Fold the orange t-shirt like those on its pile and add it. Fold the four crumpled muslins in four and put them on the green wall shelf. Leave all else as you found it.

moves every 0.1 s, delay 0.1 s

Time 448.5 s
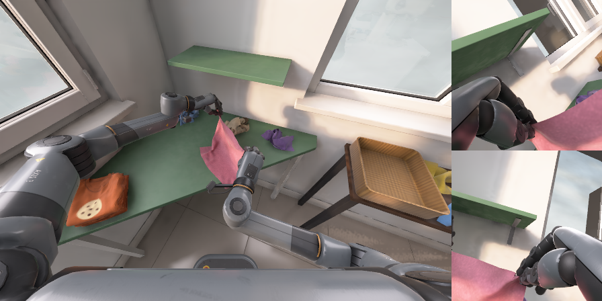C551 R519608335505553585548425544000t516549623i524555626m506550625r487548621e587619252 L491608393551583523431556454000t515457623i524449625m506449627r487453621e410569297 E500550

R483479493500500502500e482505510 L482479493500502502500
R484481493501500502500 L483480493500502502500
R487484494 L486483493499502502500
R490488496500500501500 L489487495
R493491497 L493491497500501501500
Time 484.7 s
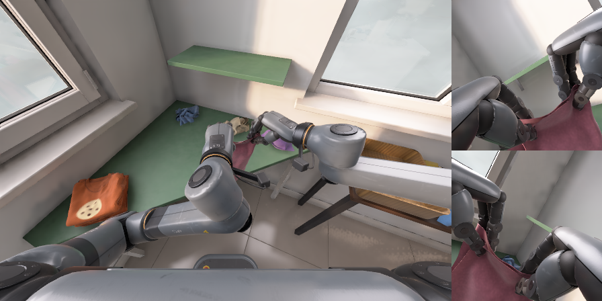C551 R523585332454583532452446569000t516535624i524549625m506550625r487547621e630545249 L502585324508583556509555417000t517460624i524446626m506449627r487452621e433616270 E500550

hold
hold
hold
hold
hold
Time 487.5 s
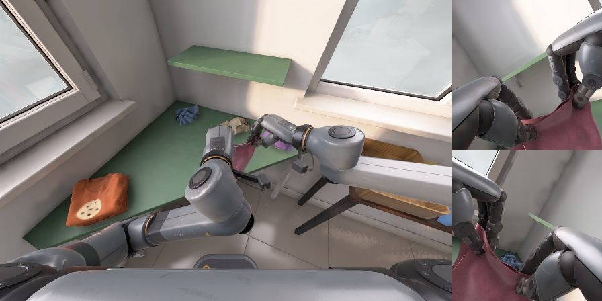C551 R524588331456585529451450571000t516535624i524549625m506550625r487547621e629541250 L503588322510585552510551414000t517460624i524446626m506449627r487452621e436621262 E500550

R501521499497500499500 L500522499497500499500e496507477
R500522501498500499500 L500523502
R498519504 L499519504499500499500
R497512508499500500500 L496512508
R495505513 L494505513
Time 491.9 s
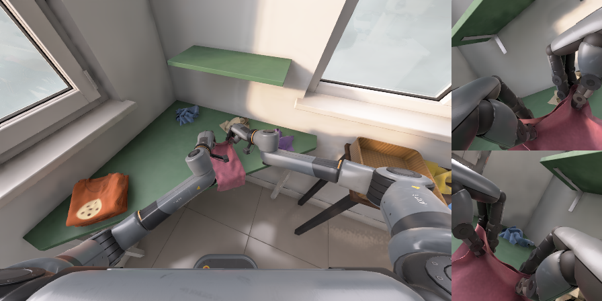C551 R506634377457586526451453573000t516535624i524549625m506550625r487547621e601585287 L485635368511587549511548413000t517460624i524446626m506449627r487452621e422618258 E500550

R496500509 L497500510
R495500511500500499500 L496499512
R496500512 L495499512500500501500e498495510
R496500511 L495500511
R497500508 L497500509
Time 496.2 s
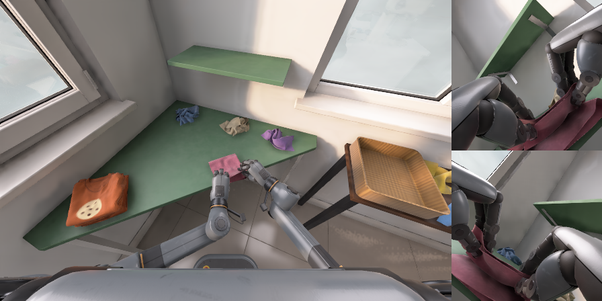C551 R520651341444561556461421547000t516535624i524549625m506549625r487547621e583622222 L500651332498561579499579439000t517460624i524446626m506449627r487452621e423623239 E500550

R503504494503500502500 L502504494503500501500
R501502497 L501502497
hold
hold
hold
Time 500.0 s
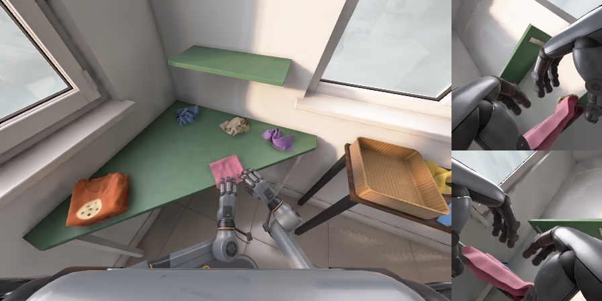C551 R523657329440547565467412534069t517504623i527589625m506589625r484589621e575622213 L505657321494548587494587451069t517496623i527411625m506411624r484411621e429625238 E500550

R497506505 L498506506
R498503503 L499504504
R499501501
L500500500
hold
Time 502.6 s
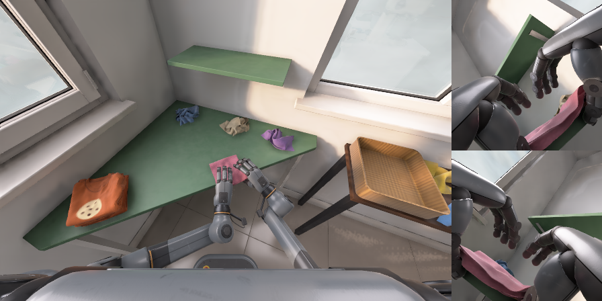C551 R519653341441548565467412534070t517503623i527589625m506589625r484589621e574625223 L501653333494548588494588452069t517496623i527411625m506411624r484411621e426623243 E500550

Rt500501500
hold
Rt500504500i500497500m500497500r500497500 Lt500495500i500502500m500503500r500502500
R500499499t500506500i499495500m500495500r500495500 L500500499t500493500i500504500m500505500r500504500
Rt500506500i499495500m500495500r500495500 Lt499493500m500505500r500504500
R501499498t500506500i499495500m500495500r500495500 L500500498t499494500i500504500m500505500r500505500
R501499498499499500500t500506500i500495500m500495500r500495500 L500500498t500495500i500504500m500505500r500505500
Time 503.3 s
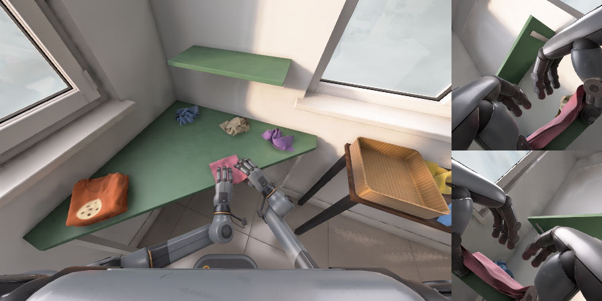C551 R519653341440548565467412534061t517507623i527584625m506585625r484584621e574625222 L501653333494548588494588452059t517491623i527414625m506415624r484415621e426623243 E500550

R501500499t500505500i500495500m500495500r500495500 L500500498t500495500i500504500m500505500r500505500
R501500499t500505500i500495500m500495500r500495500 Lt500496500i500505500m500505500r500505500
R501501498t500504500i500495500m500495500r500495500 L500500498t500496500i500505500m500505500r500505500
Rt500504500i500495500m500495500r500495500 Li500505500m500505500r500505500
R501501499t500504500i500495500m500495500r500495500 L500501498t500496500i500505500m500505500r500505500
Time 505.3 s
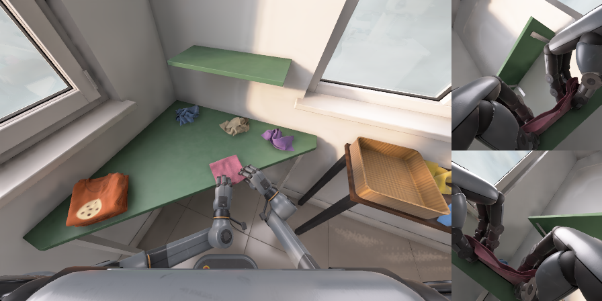C551 R521655338440548564467412535005t517533624i524554625m506554625r487554621e575624221 L501655329494548588494588452005t517468623i524447625m506446625r487448621e426623241 E500550

R501501500t500505500i499494499m500494500r500495500 Lt500495500m500506500
Rt500506500m500495499r500496500 Lt500494500r500502500
Rt500504499i500498499m500497498 Lt500495500
Rt501515495i499492497m500494497 Lt501486496i499509497m500505497
Rt503524491i499486494m500491495 Lt502475491i499515494m500509495
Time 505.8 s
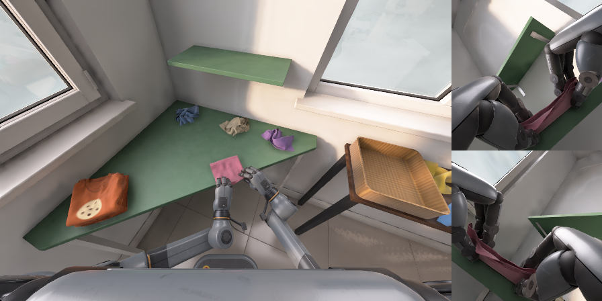C551 R521655338440548564467412535000t517534624i524551625m506551626r487548621e575624221 L501655329494548588494588452001t517466625i524449625m506450626r487453621e426624241 E500550

Rt502517494i499489496m500492496 Lt504467486i498520491m500511494
Rm500492497
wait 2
Rt502519494
Ri499490496m500493496 Lm500512493
R500497500t502520494e496497499 L499497500e498496501
R500491500t502521493i499489496e496491499 L499491500e498490501
R500485500m500492496e499484500 L500485500e499484501
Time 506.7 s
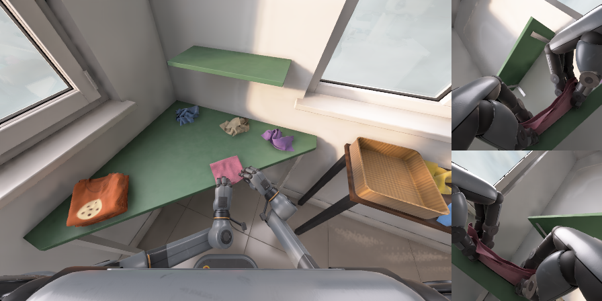C551 R521655338440548564467412535000t517534624i524551625m506550626r487548621e574624220 L501655329494548588494588452000t517466625i524450625m506449626r487453621e426623242 E500550

R500479500t503523492i499487495e501480500 L500480500e499480500
R501474500t503527490i499486494m500490495e502478499 L500474500e498478499
R501475500e502478499 L499475500e498478499
R500477500t503528489e501479499 L499477499e498479499
R500479500t503529488i499484493e500480499 L500478500e499479499
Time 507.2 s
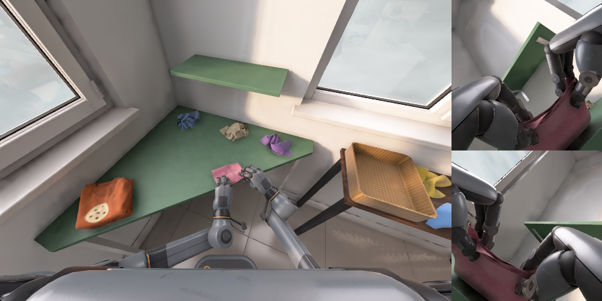C551 R521654338440548564467412535000t516534624i524550625m506551626r487548621e575624220 L501654329494548588494588452000t517466625i524450625m506449626r487453621e425623242 E500550

R501481500t504530488m500489494e500480500 L500481500e500480500
R501480500t504533486i499482492m500488494e500479500 L500480500e499479500
R500479500e500479500 L500480499e499479500
R500480500e500479500 L499479500e499479499
R500481500m500488493e500479500 L499480500e499479499
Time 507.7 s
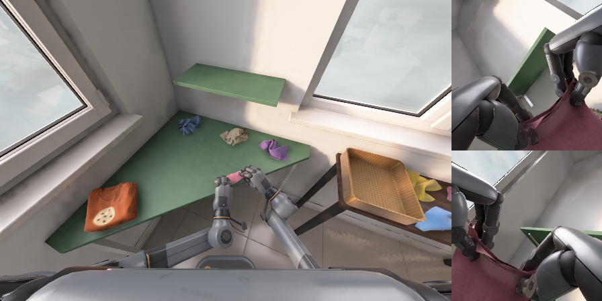C551 R521654338440548564467412535000t516534625i524550625m506551626r487548621e575624220 L501654329494548588494588452000t517466625i524450625m506449626r487453621e425623241 E500550

R500479500i499482491e500479500 L500479500e499479500
R501479500e500479500 L500480499e499479500
R501479500e501479500 L500479500e499479499
R500480500e500479500 L500480500e499479499
R500482500e499480501 L500482500e500479500
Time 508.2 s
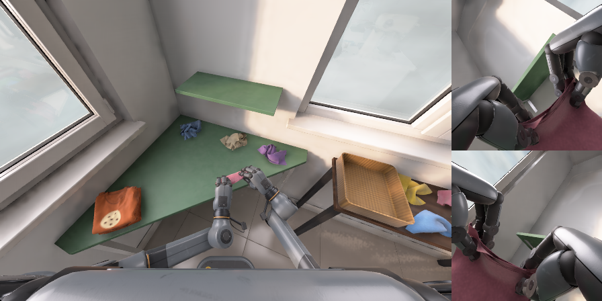C551 R521654338440548564467412535000t516535624i524551625m506551626r487548621e575624220 L501654329494548588494588452000t517466625i524450625m506449626r487453621e425623241 E500550

R500488500e498482502 L500488499e501482501
hold
R500498500 L499499500
hold
hold
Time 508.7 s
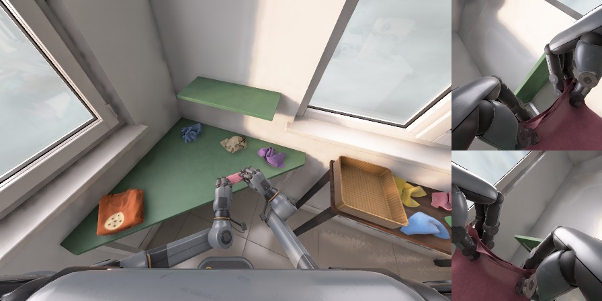C551 R521655338440548564467412535000t516535624i524551625m506551626r487548621e574624220 L501656329494548588494588452000t517466625i524450625m506449626r487453621e426623242 E500550

hold
hold
hold
hold
hold
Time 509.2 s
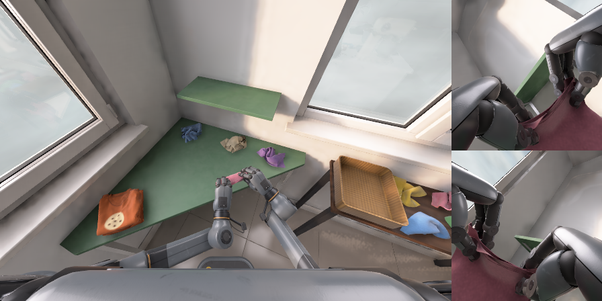C551 R521655338440548564467412535000t516535624i524551625m506551626r487548621e574624220 L501655329494548588494588452000t517466625i524450625m506449626r487453621e426623242 E500550

hold
hold
hold
B503500500
B514500500
L500500501 B529500500
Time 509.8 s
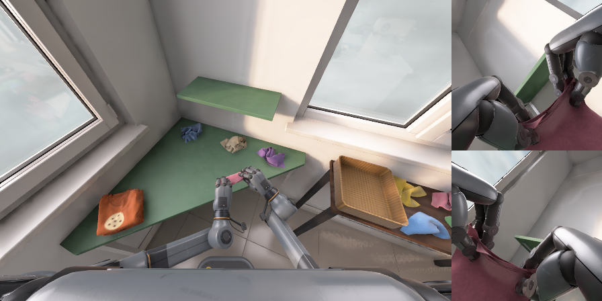C550 R521655338440548564467412535000t516535624i524551625m506551626r487548621e574624223 L501655329494547588494588452000t517466625i524450625m506449626r487453621e426623244 E500550

B542500500
B547500500
B545500500
B533500500
B516500500
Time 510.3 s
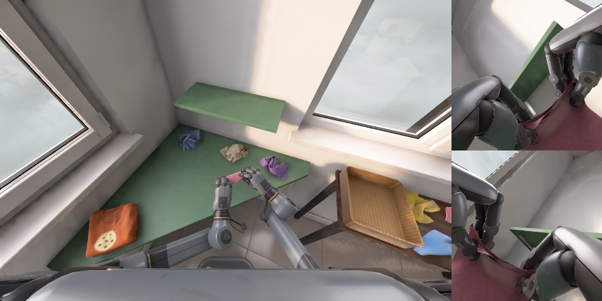C551 R521656337440549564467413535000t516535624i524551625m506551626r487548621e574624219 L501656328494548587494587452000t517466625i524450625m506449626r487453621e426623241 E500550

hold
hold
hold
hold
hold
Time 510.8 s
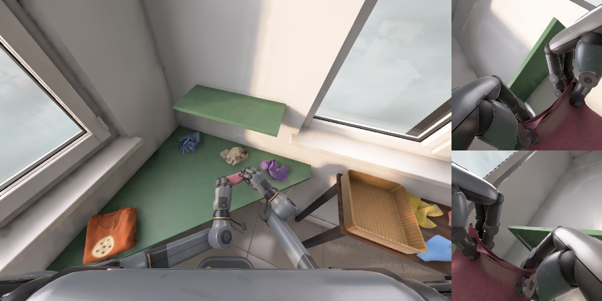C550 R521655338440548564467412535000t516535624i524551625m506551626r487548621e574624221 L501655329494547588494588452000t517466625i524450625m506449626r487453621e426623243 E500550

hold
hold
L500499498
hold
hold
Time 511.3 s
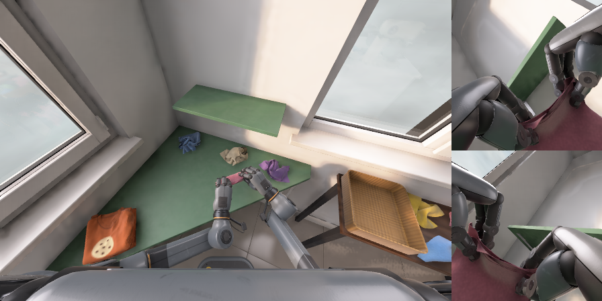C551 R521655338440548564467412535000t516535624i524551625m506551626r487548621e574624221 L501655329494547588494588452000t517466625i524450625m506449626r487453621e426623242 E500550

hold
hold
hold
hold
hold
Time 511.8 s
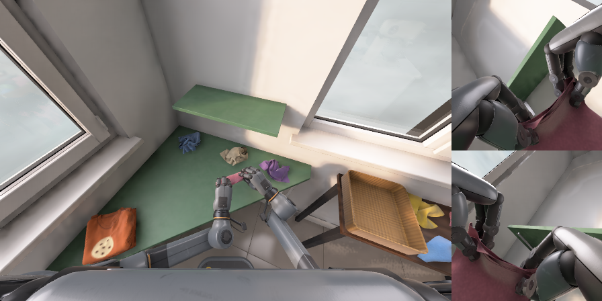C551 R521655338440548564467412535000t516535624i524551625m506551626r487548621e574624221 L501655329494547588494588452000t517466625i524450625m506449626r487453621e426623242 E500550

hold
hold
hold
hold
hold
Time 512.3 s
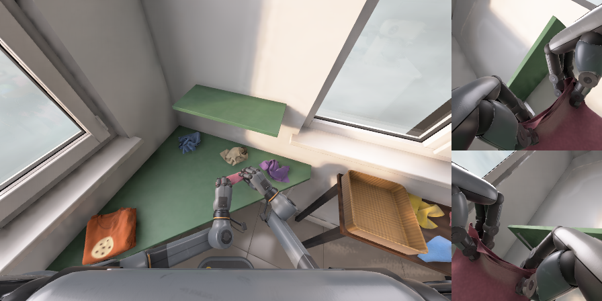C551 R521655338440548564467412535000t516535624i524551625m506551626r487548621e574624221 L501655329494548588494588452000t517466625i524450625m506449626r487453621e426623242 E500550

hold
hold
hold
R499494500500501500500 L499494500499501500500
R498487500499502500500 L497488501499502500500
R497480499498504499500 L496480501498504499500
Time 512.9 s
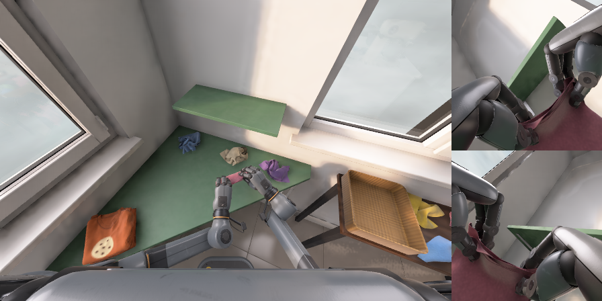C551 R520653338441548564467413536000t516535624i524551625m506551626r487548621e574624219 L500653329495548587493587451000t517466625i524450625m506449626r487453621e424623241 E500550

R497474499498506499500 L495473501498505499500
R497466499497507499500 L494467503497507499500
R498463499497507499500 L495464504497507499500
R498462499497508499500 L495462505497507499500
R499462499497508499500 L496462506497508499500
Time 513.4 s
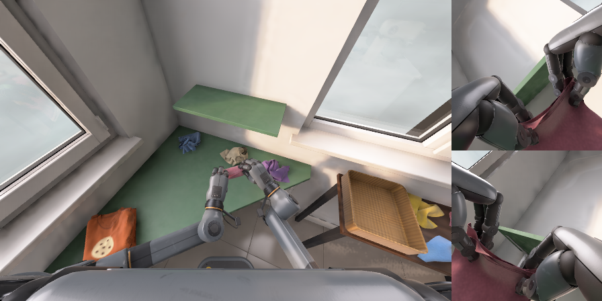C551 R519635338450553568471415545000t516535624i524551625m506551626r487548621e575622212 L499636331507553584489584448000t517466625i524450625m506449626r487453621e413618241 E500550

R499462499497508499500 L496462507497508499500
R499462500497508499500 L496462507497508500500
R499463500497508500500 L497463508497507500500e485488508
R499462500497508500500 L497463509496507500500e486488511
R500462501497508500500 L498462510496507500500e488488513
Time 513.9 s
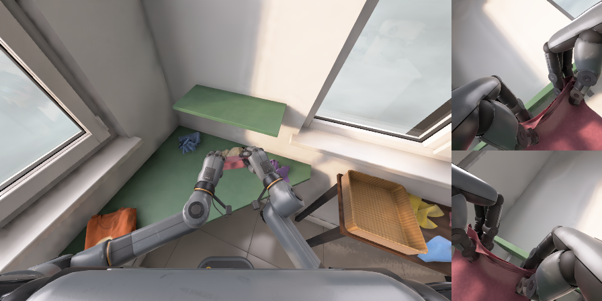C551 R519615338462558572477419554000t516535624i524551625m506551626r487548621e581620212 L498615335519558579482581444000t517466625i524450625m506449626r487453621e404612244 E500550

R501462501497507499500e523498522 L499461510497507500500e489488516
R501460502497507499500e523498529 L500460510497508500500e489485521
R502460504496508500500e516500533 L501459512497508500500e489482526
R504461506496508500500e507502535 L502459513497508500500e490479530
R504461507497508500500e501503538 L503459514497508500500e490475532
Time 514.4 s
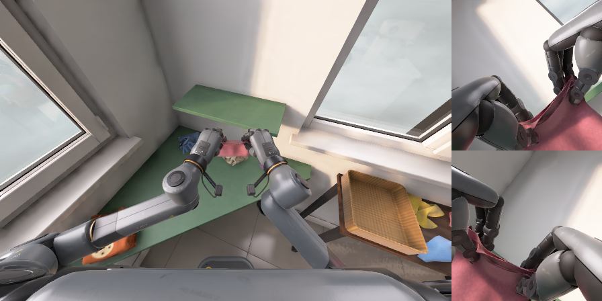C551 R520594340472563573485422561000t516535624i524551625m506551626r487548621e589620227 L499594340531563571474578443000t517466625i524450625m506449626r487453621e398603256 E500550

R504462507497508500500e496503541 L503461515497507501500e491472532
R505464508497508500500 L504463516497507501500e492470531
R506468509497508500500 L505467517497508500500e493469528
R507472511497508500500 L505471519497508500500
R507476513497509500500 L505475522497508501500
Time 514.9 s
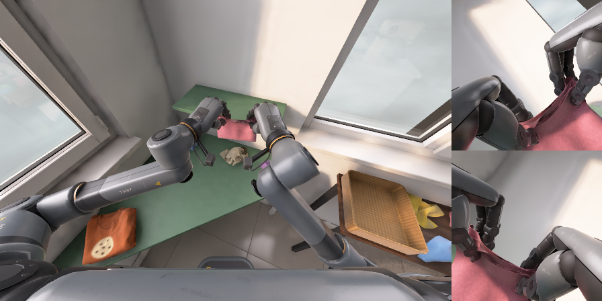C551 R523575345482567572495426567000t516535624i524551625m506551626r487548621e584621249 L502576348541567562465574443000t517466625i524450625m506449626r487453621e394587272 E500550

R508480516497509500500 L507479525498508501500
R510482521497509500500 L509482530498508501500
R513484526497509500500 L512483535497508501500
R515487530498509500500 L513485539497508501500
R516490532499508500500 L514488539498506501500
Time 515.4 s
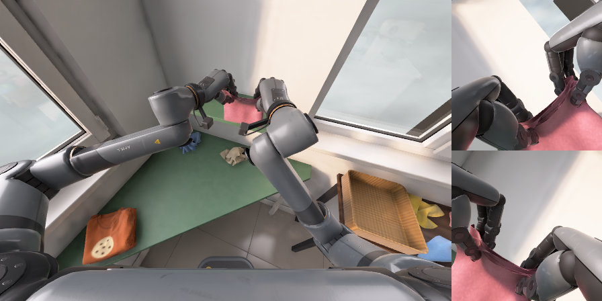C551 R528566357494570571507430571000t516535624i524551625m506551626r487548621e576618267 L509566363549570551454571446000t517466625i524450625m506449626r487453621e397573285 E500550

R516494532499505500500 L514492538499503500500
R515497531 L514496537500501500500
R516499531e507492510 L514499536e522490520
R517501532e509491509 L514500536e523491519
R517503533 L514501536
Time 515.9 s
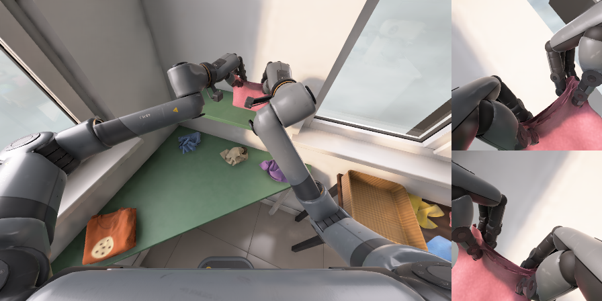C551 R536564374496571570510431571000t516535624i524551625m506551626r487548621e576613276 L517564382551571548452570447000t517466625i524450625m506449626r487453621e409566297 E500550

R517503534 L514503536
R517505535 L513505537
R517507535 L513506536
R517508533 L513506533
R515508528 L511507529501499501500
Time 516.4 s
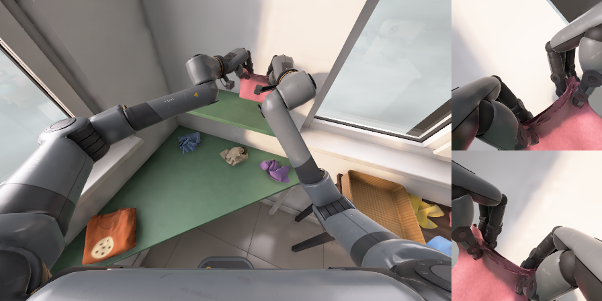C551 R544567392496572570510431571000t516535624i524551625m506551626r487548621e578608281 L525567400551571548453570447000t517466625i524450625m506449626r487453621e424563305 E500550

R512507521 L508506522
R509506515 L505505516
R505504508 L501503509
hold
hold
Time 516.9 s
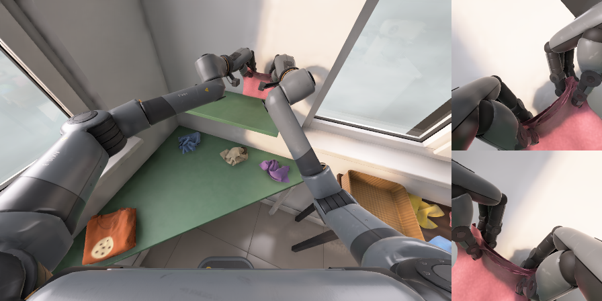C551 R547569399496571570510431571000t516535624i524551625m506551626r487548621e578606283 L528569407551571549452570447000t517466625i524450625m506449626r487453621e430562308 E500550

hold
hold
hold
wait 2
R501504499 L498503501
R501507499 L498506501
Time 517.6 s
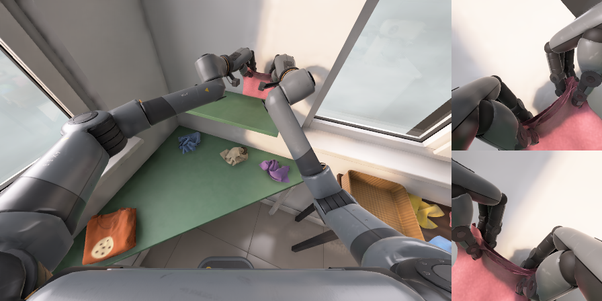C551 R547569399496571570510430571000t516535624i524551625m506551626r487548621e578607283 L528569407551571549453571447000t517466625i524450625m506449626r487453621e430563308 E500550

R501511499 L498509501499500500500
R500513499e503505493 L498511500
R499515499e502505492 L498513499
R499514497501501500500e500507491 L498514497
R497513493 L496513493
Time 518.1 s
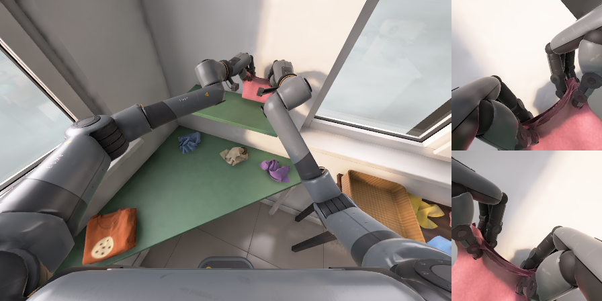C551 R547575399497571570511430571000t516535624i524551625m506551626r487548621e578609280 L527575407551571548453570447000t517466625i524450625m506449626r487453621e430567306 E500550

R496512488501500499500 L495511489501500500500
R495511486 L494510487502500500500
R495511486501500500500 L494510487
R495510487501500500500 L494511488
R496511488 L495511488501500499500
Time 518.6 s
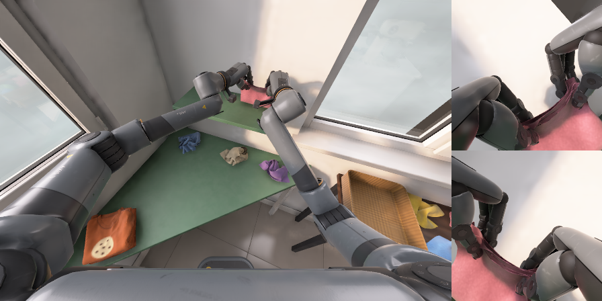C551 R544581393497569572510429569000t516535624i524551625m506551626r487548621e577614273 L525580401551570550453571448000t517466625i524450625m506449626r487453621e426576302 E500550

R496511489501500499500 L495512489
R496512489 L495512489
R496511489 L495511489
R496511489 L495512489
R496512489 L496512490
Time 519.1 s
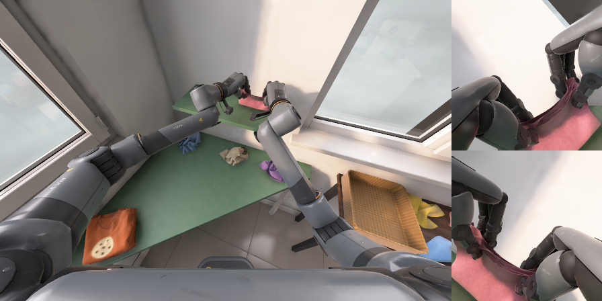C551 R542587387498569573510428568000t516535624i524551625m506551626r487548621e576618265 L522587394551569551453572449000t517466625i524450625m506449626r487453621e422585297 E500550

R496513490 L496513491
R497513491 L496513491
R497514491 L496514491
R497514492 L497514492
R497513492 L497513492
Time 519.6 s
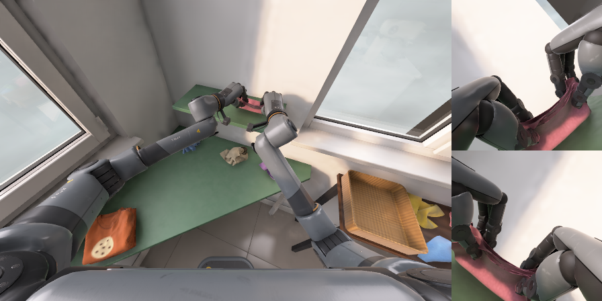C551 R540594382498569573510428569000t516535624i524551625m506551626r487548621e575621258 L520594389551569551453572449000t517466625i524450625m506449626r487453621e421591292 E500550

R498512493 L497512493
R498511493 L497511493
R498508495 L498508495
R499505497 L498505497
R500503498 L499503499
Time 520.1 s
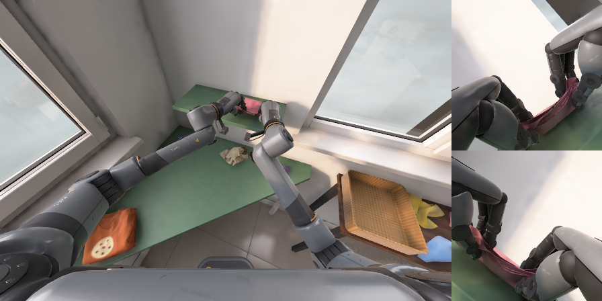C551 R538600379498569573510428569000t516535624i524551625m506551626r487548621e574623254 L519599386551569551453572449000t517466625i524450625m506449626r487453621e420595289 E500550

R500502499
hold
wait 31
R500499500 L500499500
R500498500t504525490i499488494m500493495r500504500 L500498500t503475490i499511495m500506496r500495500
R500497500t502506497i500505500m500507498r499510500 L500497499t501493496i501495499m500492498r499483502
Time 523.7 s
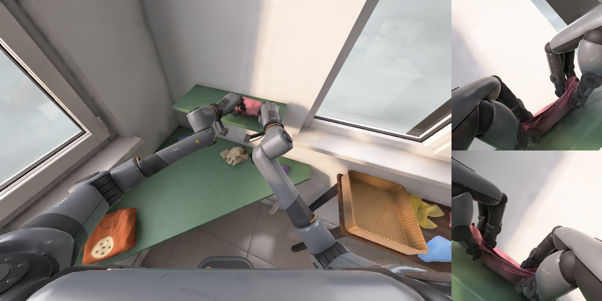C551 R538600378498569573510428569000t516535624i524551625m506551626r487548621e573623254 L519600386551569551453572449000t517466625i524450625m506449626r487453621e420595289 E500550

R499497499t501489499i501514500m500515499r498520501 L500497498t500510499i502480501m500485499r498480501
R499497498t501484500i502519500m500516499r498522501 L500497497t500515500m500484499r498480501
R498497497t500483500i502517499m500513499r499514500 L500497497t500517501i502484500m500487500r499489499
R498497496t500492501i501510500m500508500r499507499e502500499 L500497496t500508500m500491500
R497498496t500495500e502500499 L499498495t500502500m500496500
